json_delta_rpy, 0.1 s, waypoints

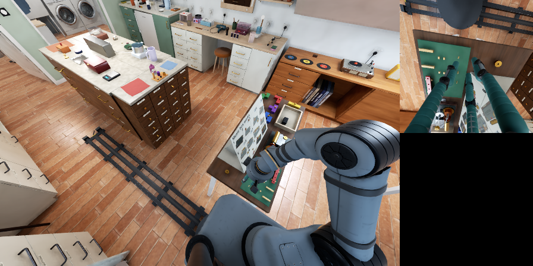R 313 109 82, 1 1 -100, -78 62 -1, 40. Base. Camera -2 209 823, 47 32 -82, 57 -82 0

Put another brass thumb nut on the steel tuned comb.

{"arm": {"position": {"x": -14.2, "y": 68.6, "z": -17.0}, "rotation": {"roll": 0.1, "pitch": 0.7, "yaw": 27.9}}, "base": {"forward": -0.1, "left": 0.1, "turn_left": 0.0}}
